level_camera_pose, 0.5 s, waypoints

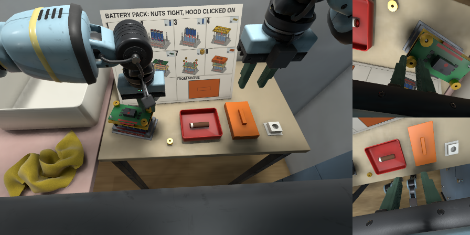R 176 276 273, -1 100 1, 100 1 6, 35. L -85 403 291, 0 100 1, -100 0 -9, 18. Base. Head -3 58. Camera 1297, 0 84 54, 100 0 0
R544569318499600501600501506035 L479601323500600501400500491018 B500500500 E500500

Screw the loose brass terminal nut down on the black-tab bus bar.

L479600323500600501440499580013
